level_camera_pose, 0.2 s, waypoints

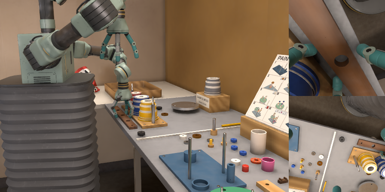R -105 103 1244, 0 100 0, -4 0 100, 142, tips 0 -82 147, 71 41 147, -71 41 147. L -121 458 1641, 0 100 0, -95 0 -30, 70, tips 0 43 147, 37 -21 146, -37 -20 147. Base. Camera 473, 0 21 98, 100 2 0
R474526561500600500496500600142t500500500i500500500m500500500 L470615660500600500405500470070t500500500i500500500m500500500 B500500500

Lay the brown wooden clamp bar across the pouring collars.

L470615661500600500405500470070i500500501m501498500
